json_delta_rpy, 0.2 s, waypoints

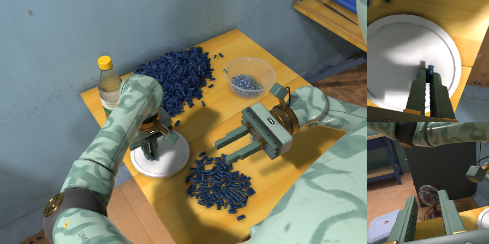R 456 -1 173, 0 99 -11, 100 0 3, 30. L 625 103 30, -1 0 -100, -8 100 0, 8. Camera 144 253 728, 58 -30 -76, -47 -88 -2

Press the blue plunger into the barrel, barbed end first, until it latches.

{"right": {"position": {"x": -0.1, "y": -0.3, "z": 0.6}, "rotation": {"roll": -0.5, "pitch": 0.1, "yaw": -0.2}}, "left": {"position": {"x": -0.3, "y": -0.2, "z": -8.5}, "rotation": {"roll": 0.0, "pitch": -0.3, "yaw": 0.0}, "grip": 0.00}}
